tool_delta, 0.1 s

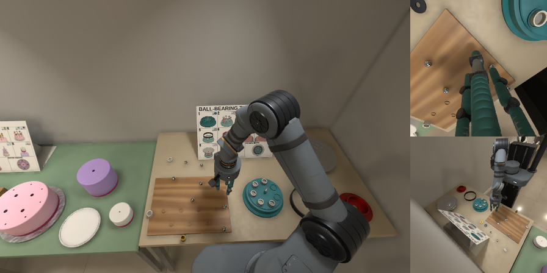R 86 784 419, 0 100 0, 100 0 3, 40. Base. Camera 882, 0 73 68, 100 0 0

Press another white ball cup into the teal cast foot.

R487450502501500500500 B500500500
